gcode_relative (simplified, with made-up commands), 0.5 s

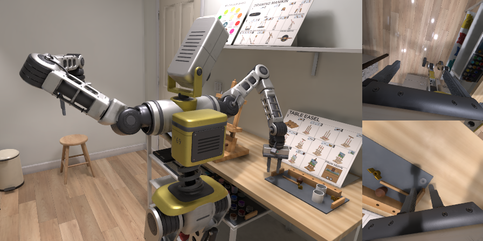R -61 -461 51, 0 -4 -100, 72 69 -2, 32. L 381 315 329, 0 0 -100, 0 -100 0, 110. Base. Camera -727 494 612, 81 -51 -29, -53 -85 3

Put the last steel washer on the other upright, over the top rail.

T1 G91 G1 X-2.2 Y7.3 Z-9.4 A1.5 B-0.1 C1.5 S31.5
